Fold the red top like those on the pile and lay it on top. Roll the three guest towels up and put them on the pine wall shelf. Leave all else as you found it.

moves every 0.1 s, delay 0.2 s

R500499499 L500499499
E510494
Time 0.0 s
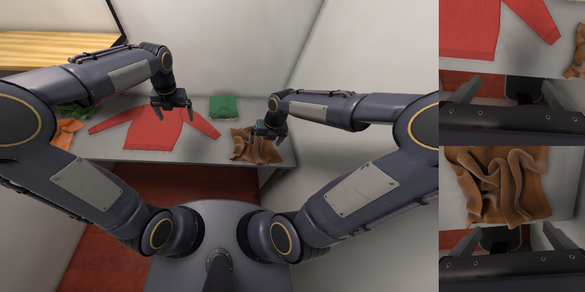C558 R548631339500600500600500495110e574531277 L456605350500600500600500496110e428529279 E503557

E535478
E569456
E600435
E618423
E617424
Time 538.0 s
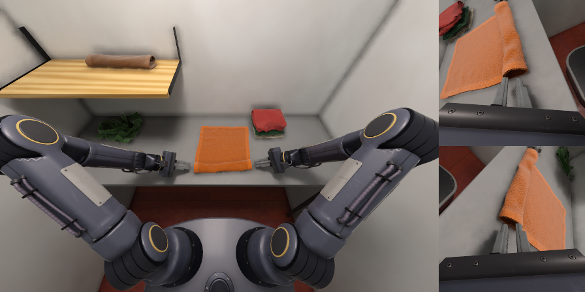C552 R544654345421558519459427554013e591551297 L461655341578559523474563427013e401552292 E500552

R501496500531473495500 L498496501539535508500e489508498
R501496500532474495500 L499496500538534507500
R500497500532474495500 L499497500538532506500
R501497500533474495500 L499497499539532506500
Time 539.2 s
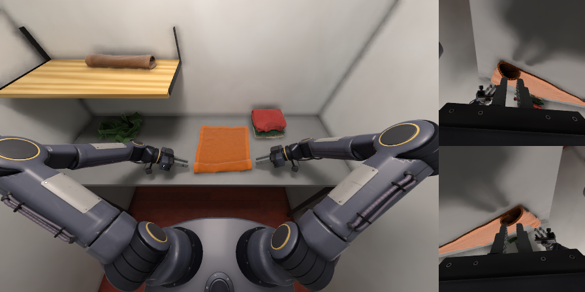C552 R545652346419557508478483404016e602557292 L460652342582557508482512598016e387564287 E500552

R500499500543467496500 L499499499543533504500
R499499500545466496503 L500499499544534503500
R500499499545466497500 L501499499545534503500e484523494
R500499499544466497500 L500499499544533503500
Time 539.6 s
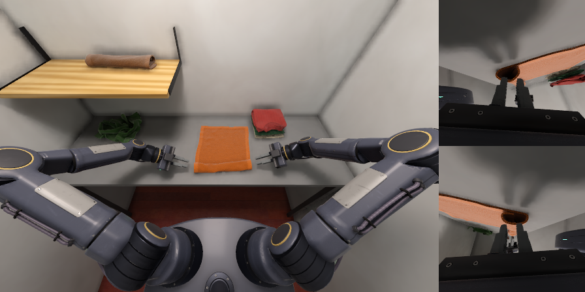C552 R545652346419558505530549418016e606561291 L460652342581558505534446577016e382570285 E500552

R500499499545466497500e516516493 L500499499544533503500
R500500499544466498500 L500499499542533502503
R500500499544466498500 L501500499542533502500
R499499500543467498500 L500499500542532502500
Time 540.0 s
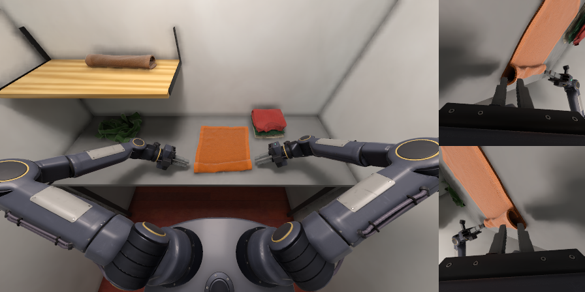C552 R545652346419559504556578473019e613567288 L460652342581559503557420520016e376579282 E500552

R499499500543468498500 L500499500542531501500
R500499499542468498500 L500499499540530501500
R500499499540469499500 L501500499539530501500e491528496
R500499500539470499500 L501500499538529501500
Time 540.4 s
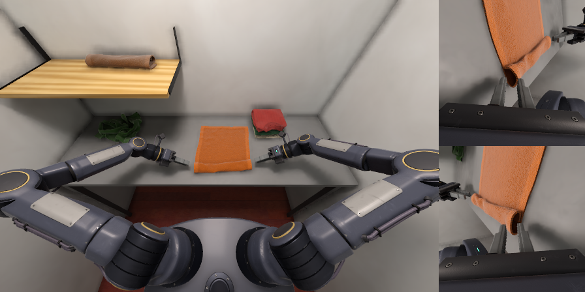C552 R545652346420560502550566556019e618573285 L460652342581559501548435441019e372589280 E500552

R500500500539470499500 L500500499537528501500
R500499499538471499500 L500499499536527501500
R500499499536473500500 L500499499535527501500
R499499499533475500500 L501499499532525500500e498526500
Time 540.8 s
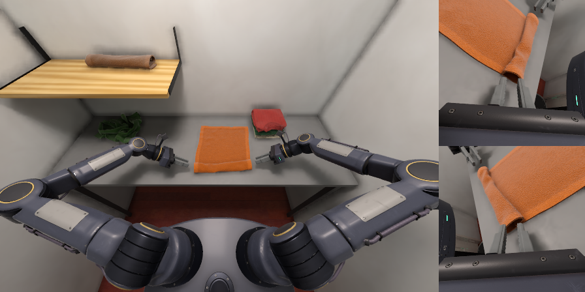C552 R545652346420560500517522596019e622581283 L460652342580560501517479404019e369599279 E500552

R499500500532476500500 L501499499531524500500
R499500500530477499500e507522498 L501500499529522500500
R499500500528479500500 L501500499528521500500
R498500500526481500500 L502500500526519500500
